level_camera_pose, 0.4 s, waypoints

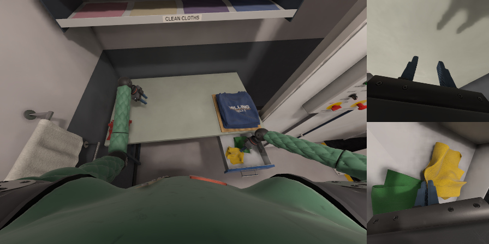R 458 938 314, -34 92 -22, -77 -40 -49, 3. L -309 752 671, 40 91 11, -6 -9 99, 45. Base. Head 0 58. Camera 1664, 0 85 52, 100 0 0
R614734328466592478423460451003 L423688418540591511494491599045 B500500500 E500500

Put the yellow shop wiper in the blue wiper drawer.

R616734329467592479423460451027 L423688418539591510494492599045 E500499
